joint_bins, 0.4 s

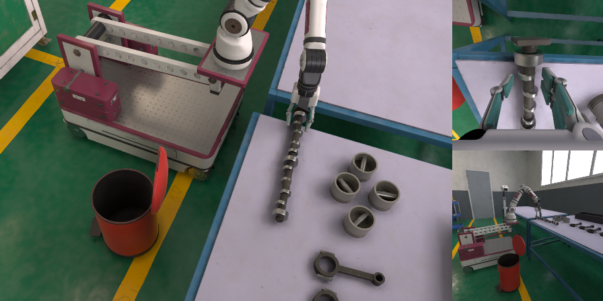R joints -2 27 -56 116 31 43 14, 710 -325 726, 7 -13 -99, 99 10 6, 52. Torso joints 123. Camera 698 -1299 1807, -13 57 -81, 94 34 9

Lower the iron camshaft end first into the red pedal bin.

133 132 133 129 133 124 124 111 128
